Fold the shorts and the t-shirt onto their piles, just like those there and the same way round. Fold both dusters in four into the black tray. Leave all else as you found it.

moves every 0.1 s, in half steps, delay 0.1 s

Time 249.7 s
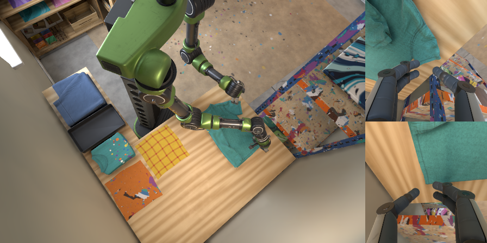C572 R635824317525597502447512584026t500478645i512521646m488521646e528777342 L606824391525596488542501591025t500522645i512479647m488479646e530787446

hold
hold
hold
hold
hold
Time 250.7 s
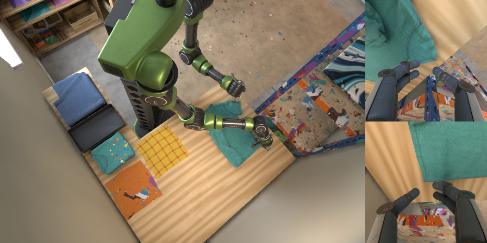C572 R639827320522597503445510583026t500478645i512521646m488521646e532776341 L608827393523597489538501593025t500522645i512479647m488479646e530786444

R541568508505500515500 L533566516504480518500
R532570508502500514500 L525570511506482517500
R525570506499500513500 L517570510505484515500
R515562504499500512500 L510562507506488513500
R510550502498500510500 L506550504505490511500
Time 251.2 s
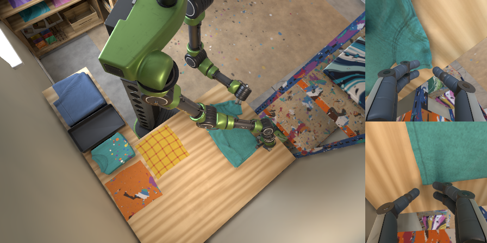C572 R646840321512599506444502583026t500478645i512521646m488521646e547766340 L613840396513599494525502597025t500522645i512479647m488479646e537785439

R505532502499500507500 L503530503
L503516501
hold
hold
R504504500
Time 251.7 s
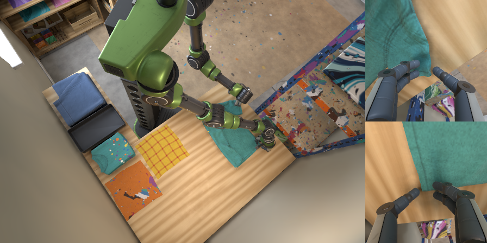C572 R647846322507600505444500583026t500478645i512521646m488521646e554760340 L614846397508600497521501598025t500522645i512479647m488479646e540785436

hold
hold
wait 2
R507506501 L505504502
R509508500 L507506501
hold
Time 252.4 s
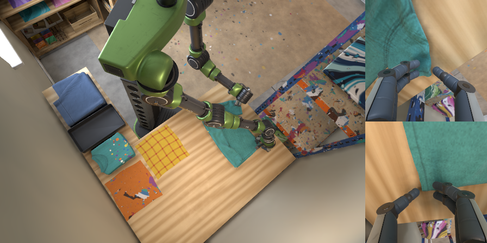C572 R647846322507600505444500583026t500478645i512521646m488521646e554760340 L614846397508600497521501598025t500522645i512479647m488479646e540785436

hold
hold
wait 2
R503508503 L503506501
R505510502 L503508501
R505512502 L503510501
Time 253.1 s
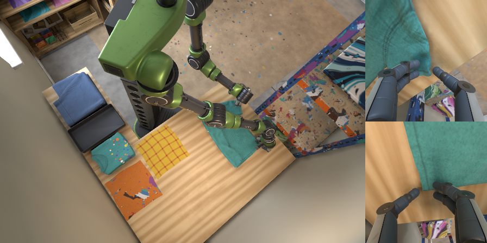C572 R647847322507600505444500583026t500478645i512521646m488521646e556758340 L614847396508600497521501598025t500522645i512479647m488479646e541785436

R505514502 L503512501
R505514502 L503512501
R505514502 L503512501
R507512501 L503512501
R505514502 L503512501
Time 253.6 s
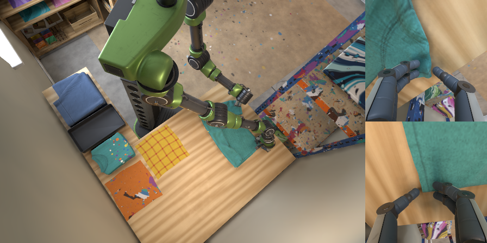C572 R647849322507600505444500583026t500478645i512521646m488521646e557757340 L614849396508600497521501598025t500522645i512479647m488479646e541784436

R505514502 L503512501
R505514502 L503512501
R507514501 L503514501
R504506500 L503504501
Ri500501501
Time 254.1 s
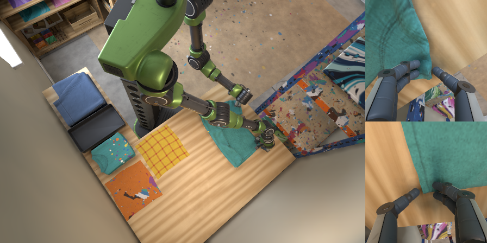C572 R647850322507600505444500583026t500478645i512521646m488521646e559754340 L614850396508600497521502598025t500522645i512480646m488479646e541784436

hold
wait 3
Ri500501501 Li500499500
hold
R505508502 L503506501
R505510502 L503508501i500499501
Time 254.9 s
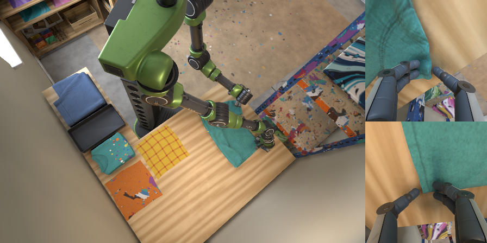C572 R647850322507600505444500583026t500478645i512521647m488521646e558755340 L615849396508600497521501598025t500522645i512479646m488479646e541784436

R507512501 L503508501
L503510501
Ri500502501 Li500498501
hold
hold
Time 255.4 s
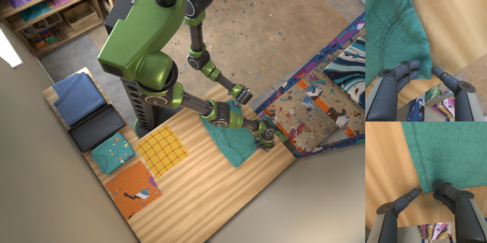C572 R647850322507600505444499583026t500478645i512520646m488521646e560753340 L615850396508600497521502598025t500522645i512480646m488479646e541784436

hold
hold
Ri500502501 Li500497502
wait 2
R505512502t500504500i500496500m500496500 Lt500495500i500503501m500505500
R503512503 L502510499i500504500
R502512505t500504500i500495500m500496500 L501510497t500495500i500505500
R502512505t500504500i500496500m500496500 L500510496t500495500i500505500m500505500
R501512506t500504500i500496500m500496500 L500510496t500495500m500505500
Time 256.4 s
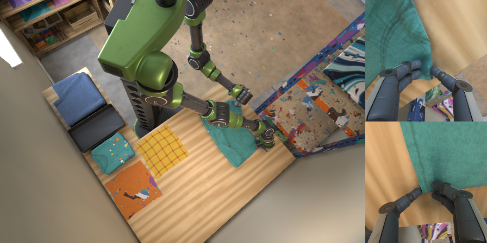C572 R647850322507600505444499583018t500482645i512517646m488517646e559754340 L614850396508600496521502598016t500517645i512483646m488484646e542784435

R501512506t500504500m500496500 L500508496t500495500i500503501
R501512506t500504500i500497501m500496500 L501508497t500495500i500503501m500505500
R501512506t500504500i500497501m500496500 L501510497t500495500i500503501m500505500
R501512508t500505500m500496500 L500510496t500495500i500503501m500505500
R501512508t500505500i500497501m500495500 L500510496t500495500i500503501m500505500
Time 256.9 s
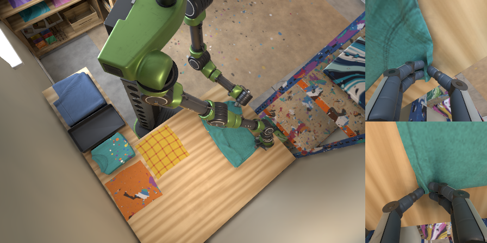C572 R646850323507600505444500583007t500487645i512512646m488512646e557756340 L614850394508600497521502598003t500510646i512489646m488490647e542784435

R501512508t500505500i500497501m500495500 L500510496t500495500i500503501m500505500
Rt500505500i500497501m500495500 Lt500495500i500503501m500506500
Rt500505500i500497501m500495500 L502510499t500494500i500503501m500506500
Rt500505500i500497501m500495500 Lt500498499i500504500m500507499
Rt500506500i500497501m500494500 Li500505500
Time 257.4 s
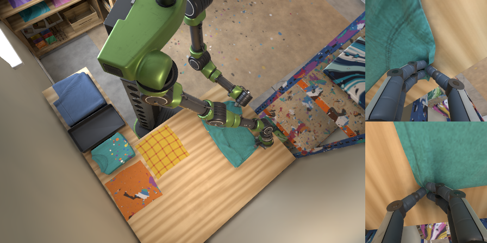C572 R646850324507600505444500583000t500492646i512508646m488507647e556757341 L614849394508600497521501598000t500508647i512492647m488493649e542784434

Rt500503499i500499500m500494499 L503510501i500506500m500504498
Rt500514493i500491496m500488494 Lt500488495i500505498m500509496
Rt500524486i500483492m500480489 Lt500478489i500511494m500516492
Rt500529482i500479490m500476487 Lt500470482i500518489m500523487
R503512501i500479490m500481490 Lt500471482m500524487
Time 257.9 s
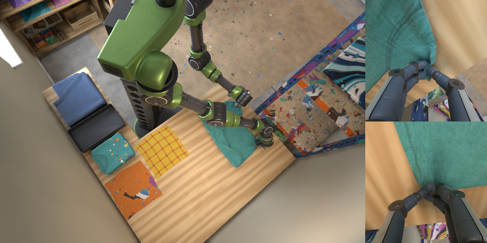C572 R646850324507600505444500583000t500495646i512507646m488501645e556758341 L614850393508600497521501598000t500507646i512494646m488495648e542784434

hold
hold
hold
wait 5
R504506500501500497500 L501502502500502500500
R502502499 L501494502499506498500
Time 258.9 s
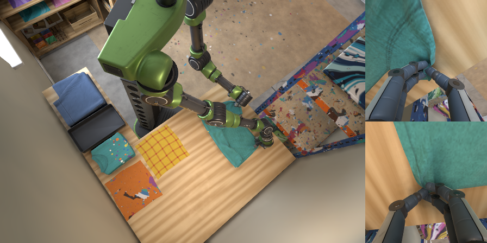C572 R646850324507600505444500583000t500496645i512507646m488499645e556758341 L614850393508600497521501598000t500506646i512495646m488495648e542784434

R502496499502500495500 L500484500498510496500
R501488497503500492500 L497474499498512495500
R499484498506500489500 L495470498497518493500
R497484497510500487500 L492468497496524491500
R494488496510498487500 L488470497496528491500
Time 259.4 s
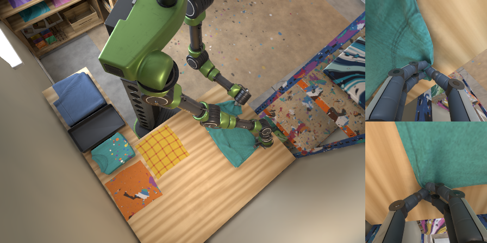C572 R646847324512599508444501583000t500496645i512507646m488499645e550764341 L613845393511599494529502596000t500506646i512495646m488496648e539785437

R492490493510498487500 L485470496495530489500
R491492491510500487500 L482474495496528491500
R490492491508500488500 L480476494496526491500
R493494494507500490500 L484480494497520493500
R494496496506500493500 L487486495498516495500
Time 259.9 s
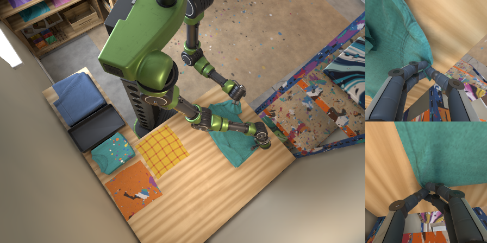C572 R643844323522597514444500583000t500496645i512507646m488499645e540771339 L609838392517598489548502588000t500506646i512495646m488496648e532786443

L495492498498510496500
R502502499501500497500
hold
R503504501
hold
hold
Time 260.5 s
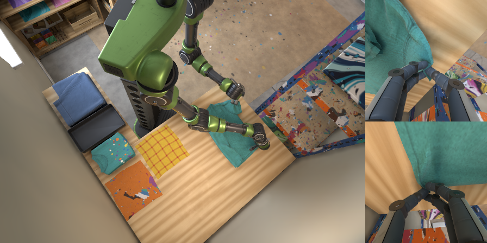C572 R643843322524596516444500583000t500496645i512507646m488499645e537773339 L608836391518597487553501585000t500506646i512495646m488496648e529787445

R500502500502500499500 L497498497499504498500
R499500498503500497500 L491490495501510497500
R496496495504500494500 L484482489499518494500
R495492494506500493500 L476476486501524493500
R492490493507500490500 L473474484500528491500
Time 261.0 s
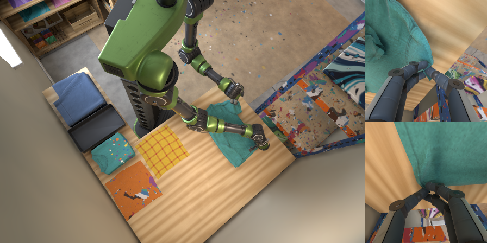C572 R642842322526595518444500583000t500496645i512507646m488499645e535774339 L606834390520597486558500581000t500506646i512495646m488496648e528787446

R492490493507500490500 L470472483500528489500
R490492491509500490500 L469476481500530489500
R490492491509500490500 L469478481500530489500
R490496491509500490500 L469484481500530489500
R490496491508502488500 L469488481500530489500
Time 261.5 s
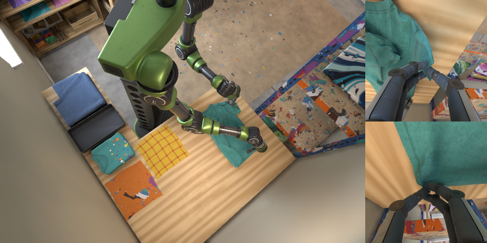C572 R640840320533591523444500583000t500496645i512507646m488499645e529777338 L599828386524595482574495567000t500506646i512495646m488496648e523787452

R490500491509502490500 L468494482500530489500
R487502490507500490500 L467498480501530488500
R487502490507500490500 L467502480501530488500
R486504489506500489500 L466504478501530487500
R487504490508500488500 L466506478501530487500
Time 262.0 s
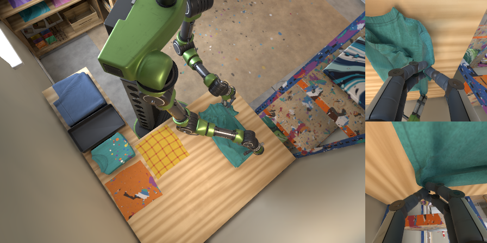C572 R637839318540587527444500583000t500496645i512507646m488499645e523780337 L592826381527593477586487550000t500506646i512495645m488496648e519786459

R486506489508500488500 L466506478502530486500
R486504489509500490500 L464508479503530488500
R484504488509500490500 L464510479503530488500
R484504488507500490500 L464514479501530488500
R484504488506500489500 L466516478501530487500
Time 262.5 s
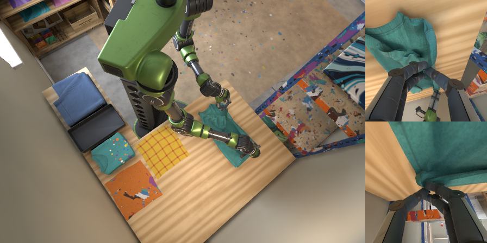C572 R633839315547582532444500583000t500496645i512507646m488499645e517782337 L584827376531591473593478530000t500505646i512495645m488496648e518785465

R487506490505500491500 L472516482501524488500
R491504491506500493500 L478514486500518491500
R496504495t500525484 L488510492500512496500
hold
R503504501
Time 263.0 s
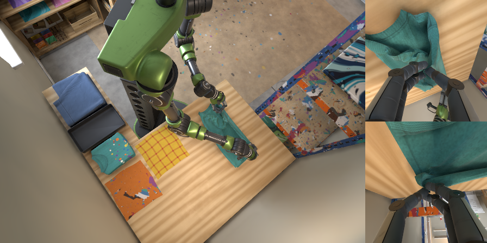C572 R631839313552578536444500583000t500496645i512507646m488499645e513783336 L579829372533589468594471516000t500505645i512495645m488496648e518784470

hold
L503504501
hold
hold
hold
R501502502
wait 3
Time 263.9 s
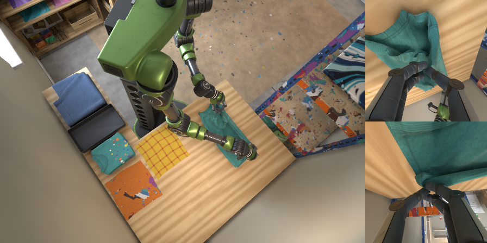C572 R631839313552578535444500583000t500496645i512507646m488499645e512783336 L578830372533589468594471515000t500505645i512495645m488496648e518784470

hold
R500504500 L499506498501504497500
R498506496501500497500 L493508494502508495500
R495508494502500495500 L484514489504514489500
R491510491504500494500 L478518486504520485500
R489512490504500494500 L475522483505524482500
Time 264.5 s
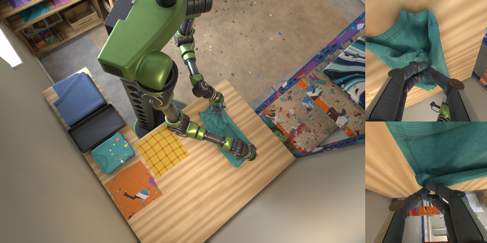C572 R630839312553577536444500583000t500496645i512507646m488499645e512783336 L577831371534588468594467510000t500505645i512495645m488496648e519784471

R487512490504500494500 L475526483505526482500
R490514491504502494500 L476528485505526482500
R490514491504502494500 L478530486506524484500
R492514493504500494500 L479530487506522484500
R492514493504500494500 L481532487505522487500
